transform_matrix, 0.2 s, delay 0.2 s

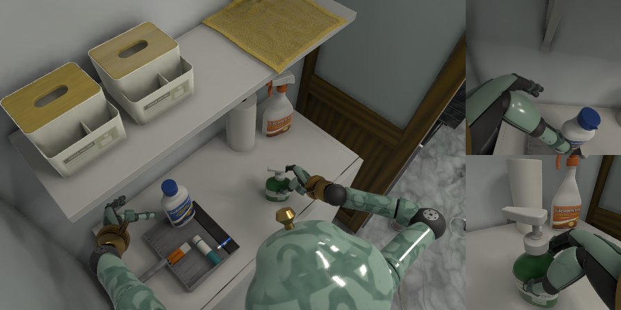R 431 -282 79, 42 55 -72, 79 -61 0, 44, tips 12 9 105, 18 65 105, 3 66 106. L 500 108 254, 24 -75 -62, -88 -43 18, 81, tips 13 10 103, 18 -89 104, 3 -90 105. Camera 61 116 1014, 47 -30 -83, -56 -83 -2
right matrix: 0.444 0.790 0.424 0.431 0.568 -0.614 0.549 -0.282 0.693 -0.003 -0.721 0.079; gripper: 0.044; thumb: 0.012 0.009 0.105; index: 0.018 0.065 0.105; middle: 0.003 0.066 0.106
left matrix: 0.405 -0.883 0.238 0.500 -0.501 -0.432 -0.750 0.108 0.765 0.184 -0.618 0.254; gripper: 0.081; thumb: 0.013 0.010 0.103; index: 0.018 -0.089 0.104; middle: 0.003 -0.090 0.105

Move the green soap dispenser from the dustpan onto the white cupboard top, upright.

right matrix: 0.445 0.790 0.423 0.431 0.568 -0.614 0.549 -0.282 0.693 -0.004 -0.721 0.077; gripper: 0.058; thumb: 0.013 -0.001 0.105; index: 0.018 0.075 0.105; middle: 0.003 0.075 0.105
left matrix: 0.405 -0.883 0.238 0.500 -0.501 -0.432 -0.750 0.108 0.764 0.185 -0.618 0.253
